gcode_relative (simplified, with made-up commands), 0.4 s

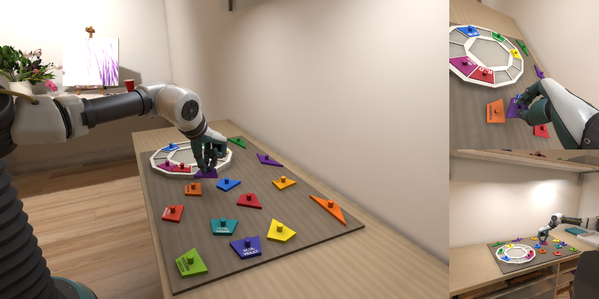R 457 -555 87, 0 1 -100, 100 7 0, 5, tips 14 37 124, 24 56 126, 6 57 125, -10 40 64, -21 39 58. Base. Camera -28 -959 407, 75 53 -39, 56 -83 -3

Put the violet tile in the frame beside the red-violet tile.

G91 G1 X16.1 Y88.5 Z-3.1 A-0.4 B2.0 C-21.9 S0.0
